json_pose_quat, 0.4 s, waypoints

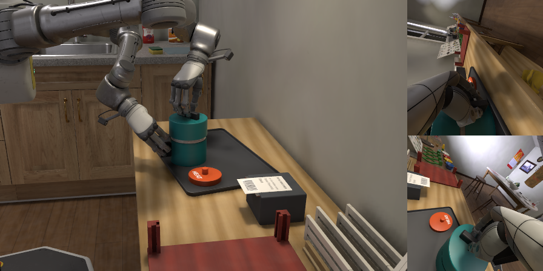R 536 -296 162, 0 -1 -100, -87 -50 0, 10, tips 16 37 133, 23 64 135, 6 63 134, -11 62 131. L 457 -287 54, 68 -4 -73, 6 100 0, 9, tips 16 -36 134, 28 -61 136, 8 -62 135, -11 -44 66. Camera 62 -1406 541, 40 85 -35, 91 -42 1
{"right": {"position": [0.536, -0.296, 0.162], "rotation": [0.004, 0.866, -0.500, 0.003], "gripper": 0.010, "thumb": [0.016, 0.037, 0.133], "index": [0.023, 0.064, 0.135], "middle": [0.006, 0.063, 0.134], "ring": [-0.011, 0.062, 0.131]}, "left": {"position": [0.457, -0.287, 0.054], "rotation": [0.366, 0.026, 0.930, -0.010], "gripper": 0.009, "thumb": [0.016, -0.036, 0.134], "index": [0.028, -0.061, 0.136], "middle": [0.008, -0.062, 0.135], "ring": [-0.011, -0.044, 0.066]}}

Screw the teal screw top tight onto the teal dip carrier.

{"right": {"position": [0.536, -0.296, 0.158], "rotation": [-0.001, 0.866, -0.500, 0.002], "gripper": 0.000, "thumb": [0.015, 0.076, 0.113], "index": [0.021, 0.039, 0.124], "middle": [0.006, 0.051, 0.129], "ring": [-0.011, 0.057, 0.129]}, "left": {"position": [0.456, -0.288, 0.054], "rotation": [0.366, 0.028, 0.930, -0.010], "gripper": 0.000, "thumb": [0.021, -0.077, 0.112], "index": [0.021, -0.039, 0.125], "middle": [0.005, -0.042, 0.124], "ring": [-0.011, -0.045, 0.062]}}
